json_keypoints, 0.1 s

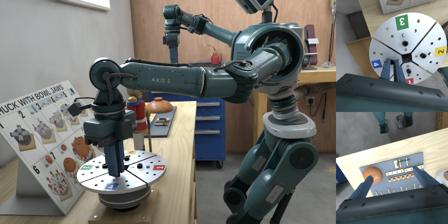R 402 -108 283, 0 0 -100, 0 100 0, 110. L 462 629 125, 0 0 -100, -42 -91 0, 10. Base. Camera 262 1182 403, 14 -96 -26, -99 -12 -6
{"right": {"points": [402.3, -108.3, 403.0, 402.0, -173.2, 283.0, 402.4, -43.2, 283.1]}, "left": {"points": [462.4, 628.9, 245.2, 455.7, 615.0, 125.2, 468.6, 642.6, 125.2]}, "base": [0.0, 0.0, 0.000]}

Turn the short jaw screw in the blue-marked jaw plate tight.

{"right": {"points": [402.2, -108.2, 403.1, 402.0, -173.2, 283.0, 402.3, -43.2, 283.1]}, "left": {"points": [462.7, 628.9, 245.3, 454.3, 622.7, 125.3, 470.5, 635.0, 125.3]}, "base": [0.0, -0.1, 0.000]}
